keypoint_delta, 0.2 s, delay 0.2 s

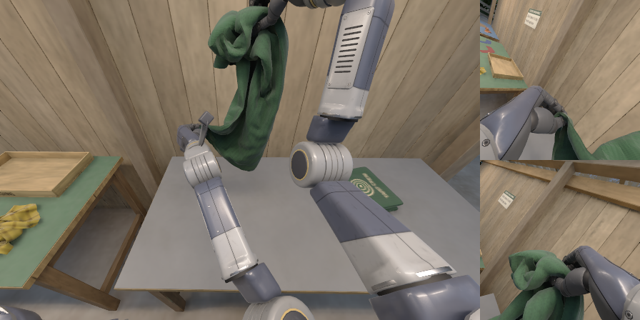R 37 49 517, -41 76 50, -48 -65 59, 5, tips 23 38 124, 21 61 127, 2 55 126, -12 52 119, -28 50 109. L -122 318 501, 29 33 90, 93 12 -35, 0, tips 15 -40 125, 21 -53 126, 5 -49 127, -12 -47 122, -28 -48 109. Base. Head 0 42. Camera 815, 0 67 74, 100 0 0

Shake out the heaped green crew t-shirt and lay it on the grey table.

R500500500498496502502502497t498537481i498473489m502488494r500500500l500500500 L500500500t505460478i498523489m499514493r500500500l500500500 B500500500
